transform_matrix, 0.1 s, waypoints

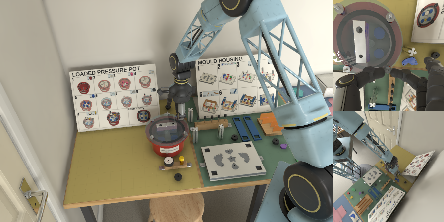R 652 -320 128, 5 5 -100, 64 -77 0, 12, tips 0 -21 158, 30 100 174, 0 15 160, -30 100 174. Camera 137 536 974, 43 -64 -64, -85 -53 -4
matrix: 0.766 0.641 0.050 0.652 0.639 -0.767 0.047 -0.320 0.068 -0.004 -0.998 0.128; gripper: 0.012; thumb: 0.000 -0.021 0.158; index: 0.030 0.100 0.174; middle: 0.000 0.015 0.160; ring: -0.030 0.100 0.174

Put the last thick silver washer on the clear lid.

matrix: 0.766 0.641 0.049 0.652 0.639 -0.768 0.047 -0.320 0.068 -0.005 -0.998 0.118; gripper: 0.000; thumb: 0.000 -0.018 0.157; middle: 0.000 0.010 0.158; ring: -0.030 0.100 0.173
